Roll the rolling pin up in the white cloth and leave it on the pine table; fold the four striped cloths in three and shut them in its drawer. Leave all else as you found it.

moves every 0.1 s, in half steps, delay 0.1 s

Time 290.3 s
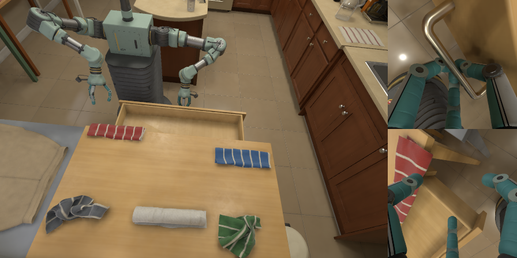C555 R379730458497585447506553585096t500444647i549528647m451528647e323642505 L503771485496589455493454411000t500511645i505501642m495501642e555694555

L498496516500498500500
hold
hold
hold
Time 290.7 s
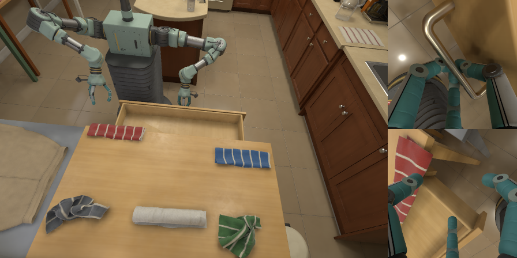C555 R379730458497585447506553585096t500444647i549528647m451528647e323642505 L503771485496589454493454411000t500511645i505501642m495501642e555694555

B495500500
B484500500
B470500500
Lm523509482 B463500500
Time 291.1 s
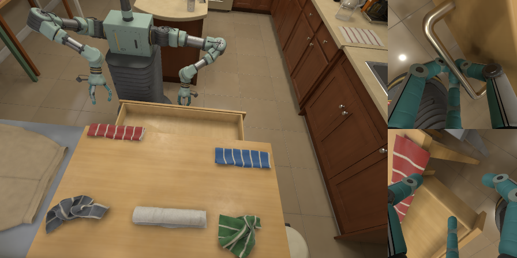C555 R379731460497585448506552585096t500444647i549528647m451528647e323642507 L503772487497589455493454411000t500512645i506501642m495501642e555694557

B467500500
hold
hold
hold
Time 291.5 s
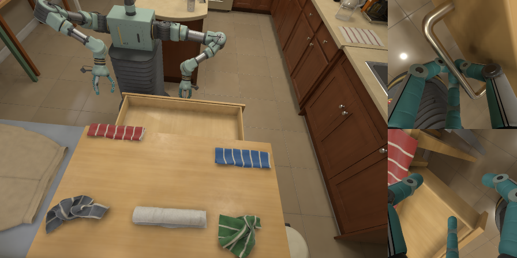C555 R380728474497584446506554584096t500444647i549528647m451528647e324642519 L504772502496589454494454411000t500510644i505500642m496500642e556694569

Li477510482
hold
Lm523512481
hold
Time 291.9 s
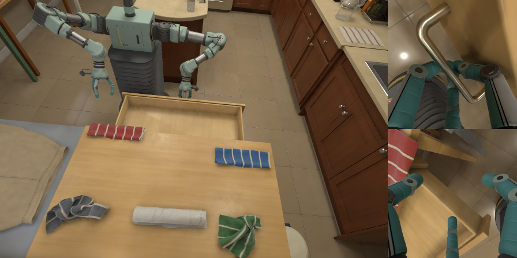C555 R380730472497585447506553585096t500444647i549528647m451528647e324642518 L504772501496589454494454411000t500508644i505498642m495499643e556694570

hold
hold
R498498502 L498496502t500482488i478511483m522512482
L498496504t500492494i488505492m512506491
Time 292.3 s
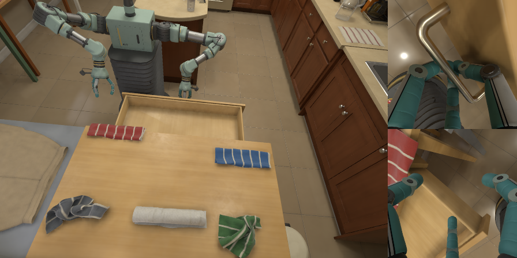C555 R380730472497585447506553585096t500444647i549528647m451528647e324642518 L504772501496589455494455411000t500508644i505498642m496499642e556694570

L499496506t500507500i505496501m494496501
L499496508t500516502i515490504m484490504
L499496508t500516503i517489504m482489504
L499496506t500515503i513492503m487492503
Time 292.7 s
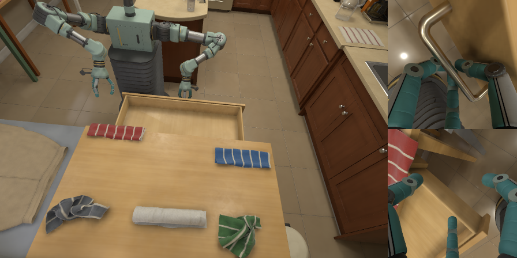C555 R380729472497585447506553585096t500444647i549528647m451528647e324642518 L504772502496589454494454411021t500518645i516491645m484491645e556694571

Lt500511502i505497501m495497501
Lt500509501
hold
Lt500505501
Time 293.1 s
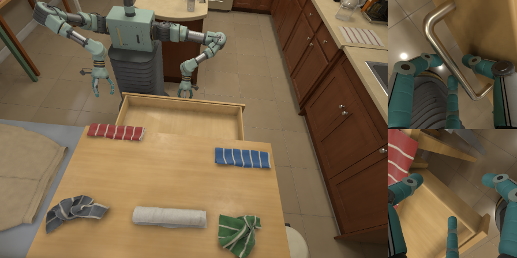C555 R380729472497585447506553585096t500444647i549528647m451528647e324642518 L504772503496589454494454411034t500526647i521488646m479488646e556694572

hold
Lt500503501
hold
Lt500501500
Lt500501500
L498494500t500501500
L500490504t500501500
L503486508t500501500
L505480511t500500499
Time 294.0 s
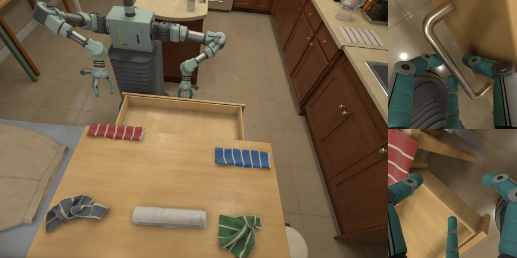C555 R380730472497585447506553585096t500444647i549528647m451528647e324642518 L504771502496589454494454412034t500526647i521488646m479488646e556694572

L507478511
L511474509502500500500t500498499
L516472504504500498500t500498500
L520468502506500499500
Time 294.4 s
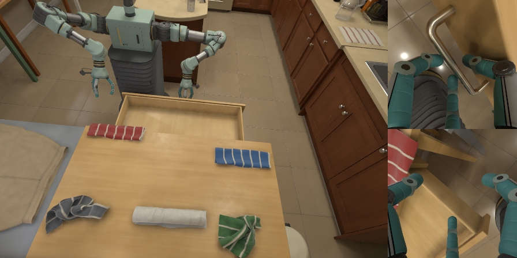C555 R380730472497585447506553585096t500444647i549528647m451528647e324642518 L505768504496589455494454411033t500525646i521488646m479488646e557694575

L520464498508500499500
L518460500508500499500
L512456499510500499500
L506450497514500498500
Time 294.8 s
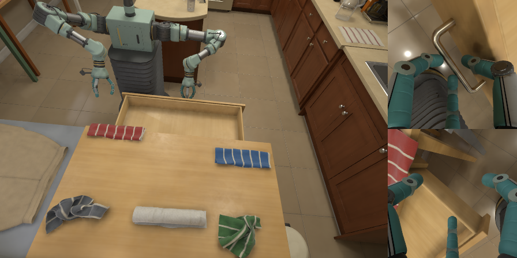C555 R380730472497585447506553585096t500444647i549528647m451528647e324642518 L509762504497591459493459409032t500524646i521488646m479488646e557694579

L501444492516500498500
L497438488520500498500
L498432486520500498500
L496430485520500498500
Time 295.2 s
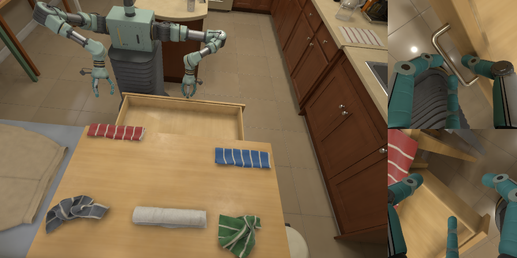C555 R380730472497585447506553585096t500444647i549528647m451528647e324642518 L509755502498594467493467406032t500524646i521488646m479488646e557693576

L495438487516500498500
L495452491512500497500
hold
hold
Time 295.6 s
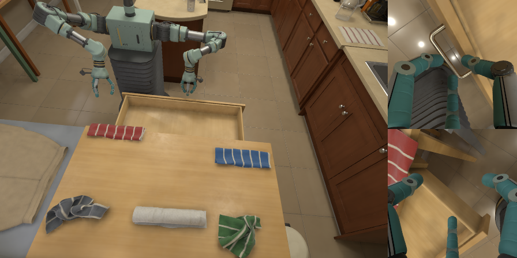C555 R380730472497585447506553585096t500444647i549528647m451528647e324642518 L509746500499597476493476403032t500524646i521488646m479488646e556690568

hold
hold
hold
R500498498 L487490487498500500500t500509500i507495500m493495500
R501500492 L475482469496500502500t500517500i515491500m485491500
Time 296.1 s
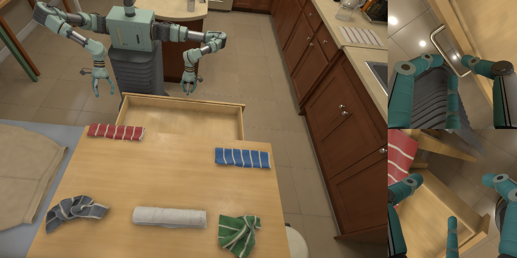C555 R380729472497585447506553585096t500444647i549528647m451528647e324642518 L509745500499597476493476403035t500526646i522488646m478488646e556690567

R504502484498500500500 L458472445492502501500t500524500i521488500m479487500
R505504476 L442466427490500501500t500524500i522487500m478487500
R507506471 L431464416488500501500
R508506467496500500500 L423464411486500500500
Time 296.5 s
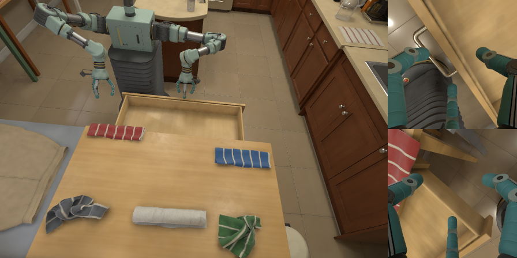C555 R381730469497585447506553584096t500444647i549528647m451528647e325643517 L503742492498596472493472404084t500551647i543475647m457475647e554688559

R510506465 L421468411486500500500i503498500
R510508465 L419472412486500500500
R510510465498500502500 L419476414486500502500
R510510463496500502500 L417482416486500502500
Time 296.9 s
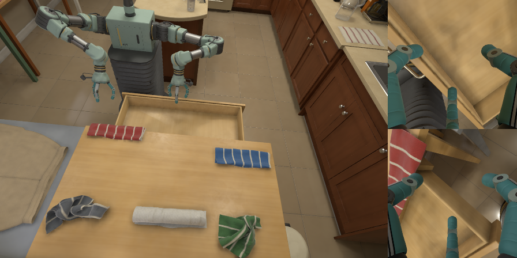C555 R382732463497584446506555584096t500444647i549528647m451528647e327645515 L491737477498594466493466406095t500556647i548472647m452472647e548684543

R510512461 L415488418486500502500
R511512459496500500500 L410494420486500500500e434492406
R511514455 L402500421486500500500e426492405
R511518453496502500500 L392506421486500500500
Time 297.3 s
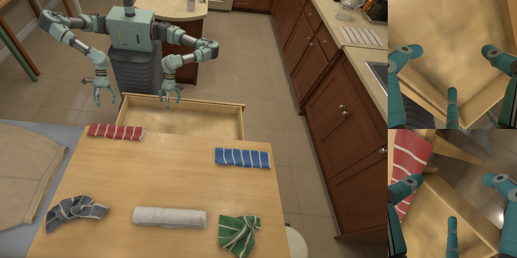C555 R385734456496583444506556583096t500444647i549528647m451528647e330649511 L476736462497591458493458409096t500556647i548472647m452472647e537682524

R514522451 L384512423486502502500
R516524449496500500500e531532475 L378516422486502502500
R516526447496500500500 L378520424486500502500
R516526447 L378522424484500500500
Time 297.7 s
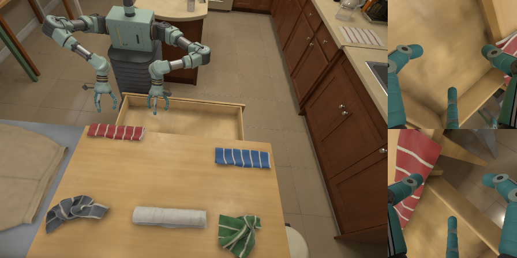C555 R387738449496582443506557582096t500444647i549528647m451528647e333652509 L461738450496588453493453412096t500556647i548472647m452472647e527682513

R514526447496500500500 L385522429484500500500
R512522447496500500500 L393522432484500500500
R510520447 L409520435486500502500
R508518449496500500500 L427518437486500502500
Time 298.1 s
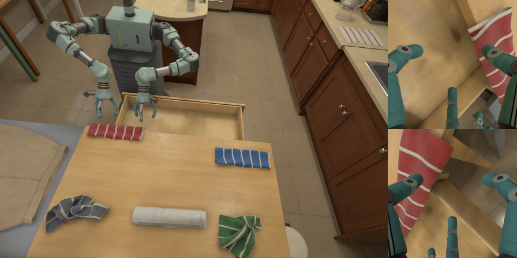C555 R389742440496581442506558581096t500444647i549528647m451528647e338658505 L443742438497584446493446416096t500556647i548472647m452472647e510685501

R503514452496500500500 L450514442488500503500
R501512456 L468510446488500501500
R499508458496500502500 L483506450
R497506459 L491504453
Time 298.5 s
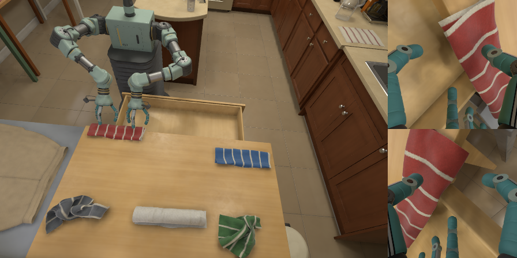C555 R390745431496580441506560580096t500444647i549528647m451528647e341664502 L435745428496580440494440420096t500556647i548472647m452472647e499690496

R495504459 L495504457
R494502461496500500500 L497504459498500500500
R496502463 L496504463
R496502465 L496502467496502500500
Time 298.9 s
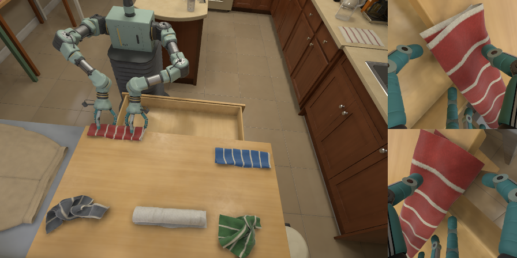C555 R389746425495580440506561579096t500444647i549528647m451528647e343666501 L434746421496580440494440420096t500556647i548472647m452472647e496691495

R495500471 L497500475
R496498477 L498498484
R497498488 L497496492
L498496496
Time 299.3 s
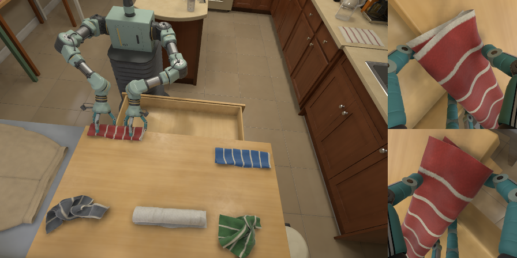C555 R389746420495579439506561579096t500444647i549528647m451528647e344669501 L434746417496579439493439421096t500556647i548472647m452472647e494692494

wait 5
L500498504
hold
hold
hold
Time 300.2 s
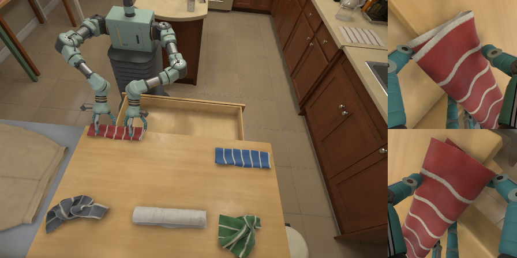C555 R389746420495579439506561579096t500444647i549528647m451528647e345670500 L434746417496579439493439421096t500556647i548472647m452472647e493693494

R500496504t500503500i498498500m503499500 L500496504t500498500i498501500m502501500
R500494504t500505500i493496500m508496500 L500494504t500494500i494504500m506504500
R500492504t500502500i498498500m502499500 L500492504502500500500t500496500i497502500m503502500
R500492504502500500500t500502500i496498500m504497500 L500490504t500496500i495503500m505503500
R500492504t500503500i497498500m503498500 Lt500487499i484509498m517509498
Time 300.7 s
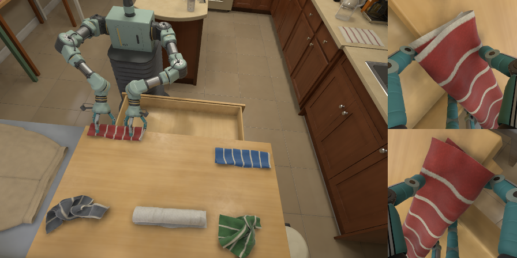C555 R389746420495579439506561579088t500447647i545526647m456526647e345670500 L434746417496579439493439421087t500551647i545474647m455474647e494692494

R500492504i496498500m504497500 L500492504502498500500t500496500i496502500m504502500
R499492506502500500500t500504500i496498500m504498500 L500492504t500498500i497502500m502501500
R499492506t500505500i496498500m504497500 L500490504502500500500t500494499i493505499m506504499
R499492506502500498500t500505500i496498500m504498500 Lt500497500i499501500m501501500
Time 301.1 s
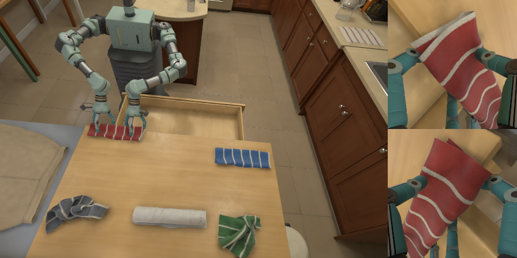C555 R389745420495580440506560580079t500451647i541524647m459524647e345669501 L434745417496580440494440420073t500545646i538478646m462478646e493692494

R500492504502500498500t500505500i496497500m504497500 L500490504502500500500t500497500i498502500m502502500
R500492504t500505500i496497500m504498500 L500490504502500500500t500499500i498502500m502502500
R498492504502500500500t500505500i496497500m505497500 Lt500493499i491506498m509505498
R497492506502500500500t500505500i495498500 L500492504t500485497i481512495m519511495
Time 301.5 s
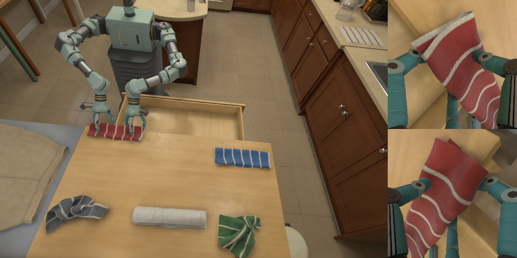C555 R389744421496581441506559580067t500458647i536520647m464520647e345668501 L434744417496581441494441419061t500539646i533480646m467481646e493691494

R499492506t500504499i495498499m505497499 L500492504502500498500t500483496i478513493m521512493
R499492506502500500500t500512497i484491496m515491496 L500490502t500479493i474517488m526516488
R500494504t500505500i496497500m504497500 L500490500t500486496i483512493m517512493
R500494504502500500500t500503501i498498501m502499501 L500490500500500500500t500509505i515495506m485495507
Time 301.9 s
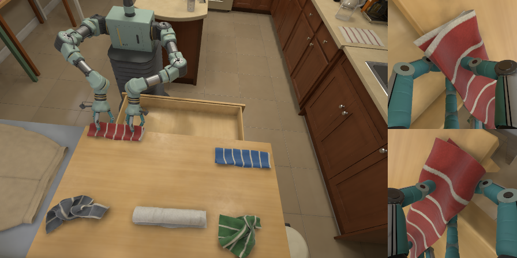C555 R389743421496581442506558581045t500468645i525515645m474515645e345668501 L434743418496581442494442419008t500517640i508494637m493495637e493690494

R498494504502500500500t500501500i498499500m503499500 L500494504502500500500t500513507i519491510m481490510
R500492504t500511497i485492495m514491495 L499492506i516491508m483491508
R500492504502500500500t500515495i481489492m519489492e508500499 L501498506504500500500t500501501i507497504m494495504
R500492504502500498500t500520492i476486487m524486487e506496501 Lt500497499i504498502m497497502
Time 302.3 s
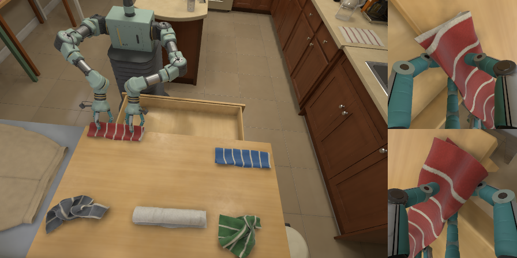C555 R389743422496582443506557582025t500476644i516510642m484510643e345667501 L434742418496582443494442418037t500529647i522488646m477488646e493689494

R500492502t500516494i482489490m519488490e506496501 L500498502t500519502i500500501m501500501
R500492504502500498500t500513495i486492493m514492493e502500500 L500498502502500498500t500529500i499500501m501500501
R500492504502500500500t500508498i492496497m509496497 L500496504502500498500t500518500i497501501m504501501
R499492506504500500500t500511496i488494494m512494494 L502496504t500496498
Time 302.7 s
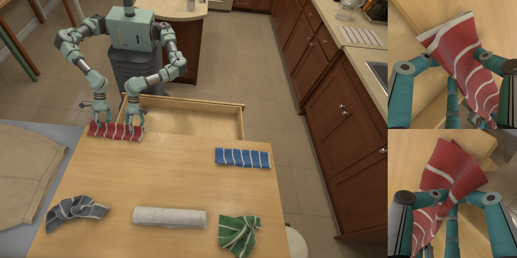C555 R389742422496583444506557582001t500486641i505503638m495503638e345666501 L434742419496583444494444418051t500551648i521488647m478488647e493689494

R499492506t500514494i486492492m514492491 L502494504502500500500t500490499i496502500m505502500
R499492506t500514494i487493494m514492493 L502492504502500500500t500488500i496502500m504502500
R499492506502500500500t500511496i490496497m510495496 Lt500488500i495503500m505503500
R499492506t500509497i493497498m508496498 L499490506502500500500t500488500
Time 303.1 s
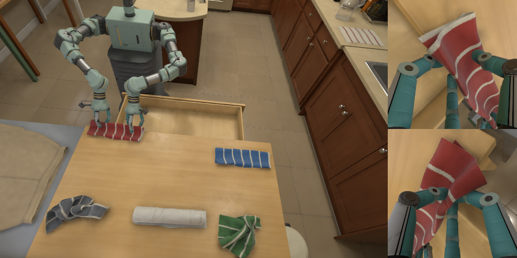C555 R389741422496583445506555583001t500486644i505502640m495503641e345665501 L434741419496583445494445417037t500539647i517490647m483490647e493688494

R499492506t500511496i491496497m509495496 Lt500487500i495503500m505503500
R500492504502500500500t500513494i487493493m513493493 L499492506502500498500t500487500
R500494504t500516491i484491489m517490488 Lt500487500i495503500m505503500
R500496504502500498500t500521487i478487483m522487482 L500496504502500498500t500487500
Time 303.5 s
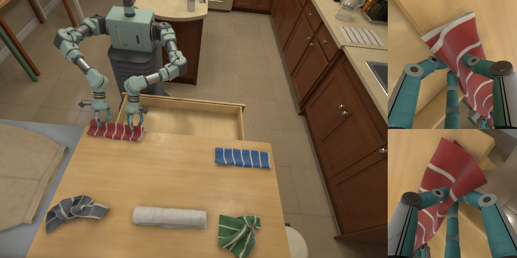C555 R389740422496584446506554584001t500487645i505503643m495504643e345665502 L434740419496584446493446416016t500520647i512493647m488493647e493687494

R499498506t500522487i477487482m523486481 L500498504502500500500t500497498i494503497m506504497
R499500506502500498500 L499500506502500500500t500490495i484510491m517510491
R499500506502500500500i477487481 L499500506502500500500t500495500i496503500m505503500
Rt500522486 Lt500498502
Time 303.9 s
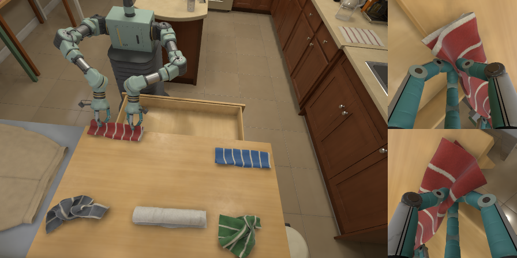C555 R389740423496585447507553584000t500488645i505503643m495504643e345665502 L434740420496584447493446416001t500514645i506497644m495497645e493687494

Lt500503501i498501502m497498501
Li495503500
Li494503499
Lt500494498i493503496m507504497
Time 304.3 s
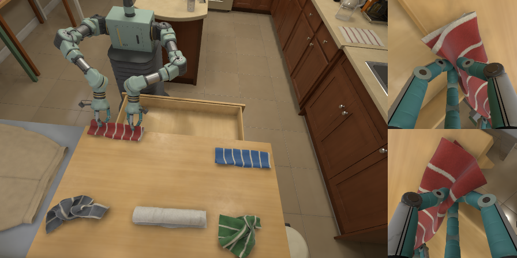C555 R389741423496585447506553585000t500488645i505503643m495504643e345665502 L434741420496585447493447415005t500516647i505497648m491496647e493687494

Lt500484493i483509487m519511488
Lt500476487i474515476m529516477
Lt500475485i471517472m531517474
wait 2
R498496504 Lm530516474
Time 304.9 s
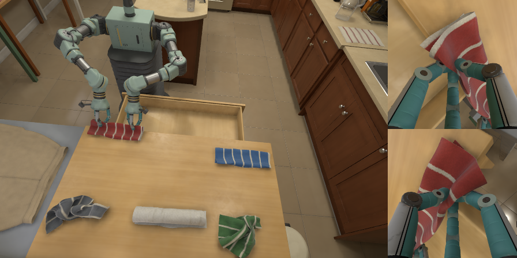C555 R389741423496585447506553585000t500488645i505503643m495504643e345665502 L434741420496585447493447415000t500512646i503497647m493498646e493687494

R497490506 L500490504
R497484508 L499482508
R498474514 L500472514
R500466520 L502464520
R499462526 L501462524
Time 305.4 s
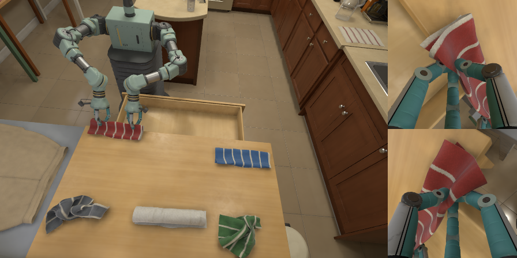C555 R389738424496585447506553584000t500488645i505503643m495504643e344663502 L434738421496585447493447416000t500512646i503497647m493498646e494685494

R501464528 L503462528
R505468531 L507468531
R512472536 L512472536
R526474541 L528476541
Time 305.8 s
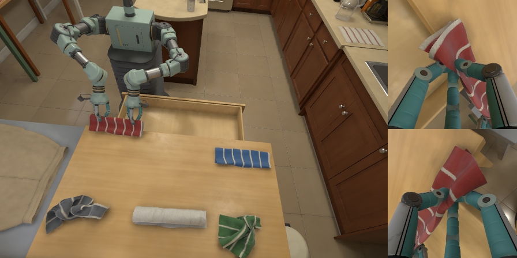C555 R390733429496585447507553584000t500488645i505503643m495504643e343658504 L435733425496585447493447416000t500512646i503497647m493498646e497682495

R543476547 L543478547
R559480547 L559480547e563484529
R570484544 L568484542
R575490533 L573490532
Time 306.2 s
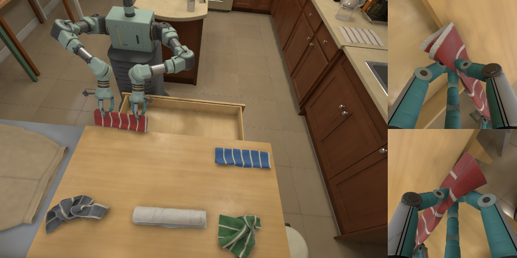C555 R396730435496585447506553584000t500488645i505503643m495504643e345655505 L441730431496585447493447416000t500512646i503497647m493498646e503680498

R576496521 L576494521
R581502511 L583502511
R590508506 L590508504
R594514503 L594514503
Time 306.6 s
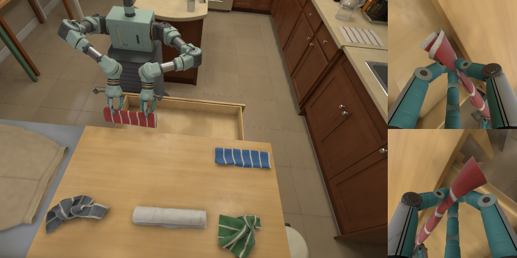C555 R410730438496585447506553585000t500488645i505503643m495504643e357654504 L456730434496585447493447416000t500512646i503497647m493498646e516680506

R595518501 L595516501
R587522500 L587520500
R574524500 L574522500
R554528500 L554526500
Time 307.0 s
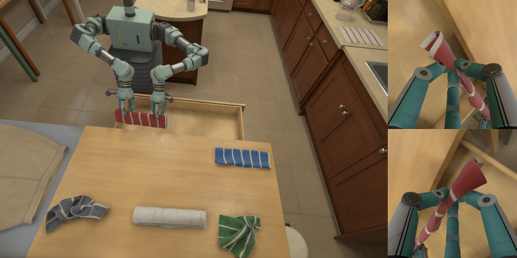C555 R423733437496585447506553585000t500488645i505503643m495504643e367658504 L468733434496585447493447416000t500512646i503497647m493498646e523682511

R536528500 L536528498
R523534496 L525534495
R517540494 L517540492
R513546489 L513546489
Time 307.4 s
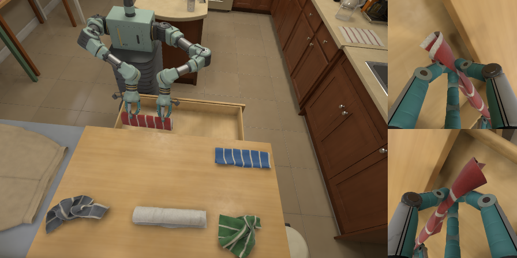C555 R430739437496585447507553585000t500488645i505503643m495504643e375665503 L475739433496585447493447415000t500512646i503497647m493498646e528686514

R511552487 L511552487
R506558483 L508558483
R504560480e519570490 L504560480
R502556482e513570491 L502554482
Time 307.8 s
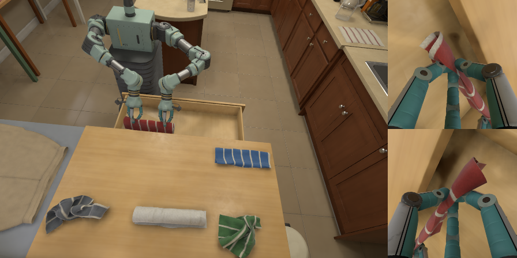C555 R432747434496585447506553585000t500488645i505503643m495504643e378670502 L477747431496585447493447415000t500512646i503497647m493498646e528690514

R500546486 L500544486
R497528492 L499528492
hold
hold
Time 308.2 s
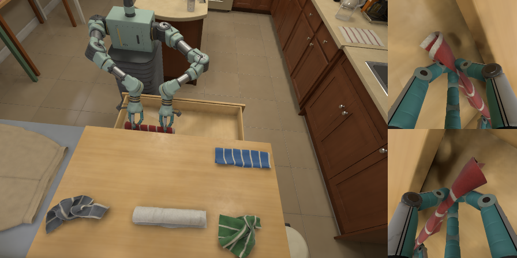C555 R432754432496585447506553585000t500488645i505503643m495504643e379679501 L477755428496585447493447415000t500512646i503497647m493498646e526695512

hold
hold
hold
hold
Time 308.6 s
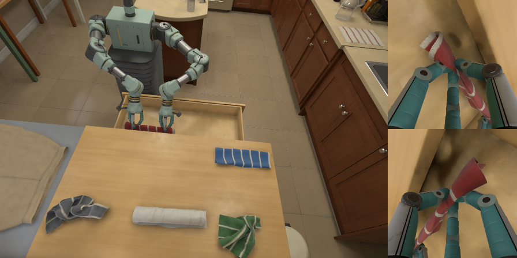C555 R432754432496585447506553585000t500488645i505503643m495504643e379679501 L477755428496585447493447416000t500512646i503497647m493498646e526695512

R496496504
hold
hold
hold
